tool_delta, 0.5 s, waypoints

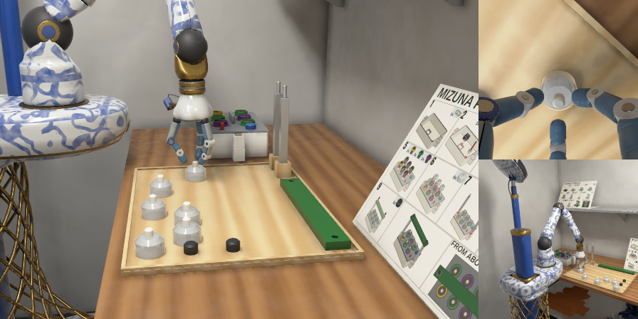R -103 331 1166, 2 100 0, 96 -1 27, 34, tips 0 -26 146, 21 12 146, -21 12 146. Base. Camera 394, 0 28 96, 100 0 0

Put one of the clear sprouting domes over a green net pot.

R500500512500500500498t500501501i500500500m500500500 B500500500
